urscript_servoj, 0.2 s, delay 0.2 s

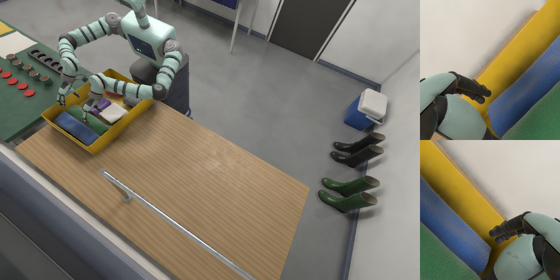R joints 83 45 -56 93 75 -99 94, 635 -103 933, 6 0 -100, 100 -2 6, 81, tips 12 -8 104, 17 87 105, 3 87 106. L joints 85 41 -57 90 75 -97 92, 640 78 932, 6 0 -100, -100 3 -6, 81, tips 13 8 104, 18 -86 105, 3 -86 105. Torso joints 177. Base. Camera 927 896 1832, -49 -20 -85, -51 85 10
servoj([1.4561, 0.7793, -0.9798, 1.6319, 1.3169, -1.7242, 1.6488]) # right
rq_move(0) # right
set_thumb([0.012, -0.008, 0.104]) # right
set_index([0.017, 0.087, 0.105]) # right
set_middle([0.003, 0.087, 0.106]) # right
servoj([1.4873, 0.7225, -1.0011, 1.5765, 1.3061, -1.6867, 1.5995]) # left
rq_move(0) # left
set_thumb([0.013, 0.008, 0.104]) # left
set_index([0.018, -0.086, 0.105]) # left
set_middle([0.003, -0.086, 0.105]) # left
set_torso([0.177])
set_base([0.000, 0.000, 0.0000])

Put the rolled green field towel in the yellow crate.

servoj([1.4955, 0.8303, -0.9635, 1.7457, 1.4057, -1.8236, 1.7453]) # right
rq_move(1) # right
set_thumb([0.012, -0.009, 0.104]) # right
set_index([0.017, 0.088, 0.105]) # right
servoj([1.5235, 0.7742, -0.9837, 1.6944, 1.3791, -1.7840, 1.6936]) # left
rq_move(1) # left
set_index([0.018, -0.087, 0.106]) # left
set_middle([0.003, -0.087, 0.105]) # left
set_base([0.000, 0.000, -0.0001])
